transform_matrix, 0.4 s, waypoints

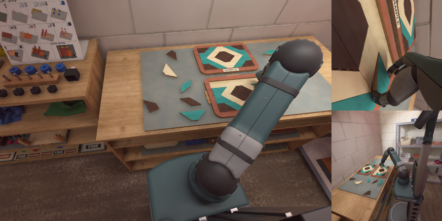R 473 -532 40, -22 -54 -81, 98 -11 -19, 34, tips 15 13 125, 15 79 126, 6 45 64. Base. Head -13 57. Camera 8 158 712, 53 -12 -84, -22 -98 0
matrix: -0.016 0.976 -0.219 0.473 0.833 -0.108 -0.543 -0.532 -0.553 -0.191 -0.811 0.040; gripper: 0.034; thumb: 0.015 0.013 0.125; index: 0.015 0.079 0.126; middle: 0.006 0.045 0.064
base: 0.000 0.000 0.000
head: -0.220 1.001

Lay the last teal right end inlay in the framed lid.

matrix: -0.016 0.976 -0.219 0.472 0.833 -0.108 -0.543 -0.533 -0.553 -0.191 -0.811 0.039; gripper: 0.044; thumb: 0.015 0.006 0.125; index: 0.015 0.087 0.125; middle: 0.006 0.044 0.068
